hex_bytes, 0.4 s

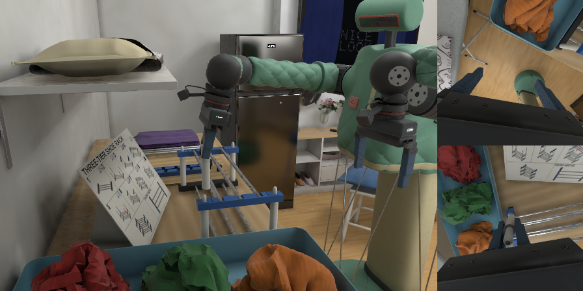R -37 290 867, -24 97 -5, -23 0 97, 20. L 345 285 713, 0 100 0, -40 0 92, 110. Base. Camera 590, 0 30 95, 100 1 0

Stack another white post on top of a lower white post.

7FF7B19087F480C7FDFFF8008027FF800800800000800800800
